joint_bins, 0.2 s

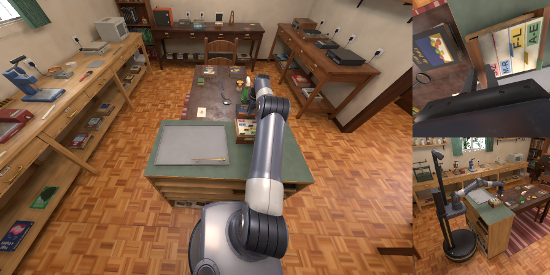R joints 11 70 27 5 83 79, 714 -107 989, 1 8 -100, -100 1 -1, 22. Torso joints 578. Base. Head 1 51. Camera 18 155 1598, 62 1 -78, 2 -100 0

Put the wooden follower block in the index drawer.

128 129 129 126 125 128 31 128 128 128 128 128 128
